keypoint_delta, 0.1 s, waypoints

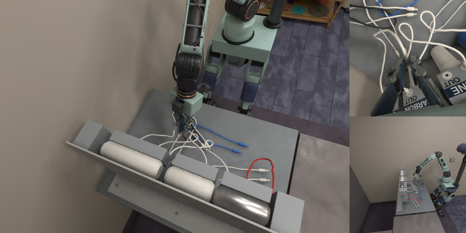R -68 721 333, -16 95 -26, 75 -5 -65, 12. Base. Camera 948, -12 87 47, 99 14 0

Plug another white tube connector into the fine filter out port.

R528488461505493469504495490 B500500500
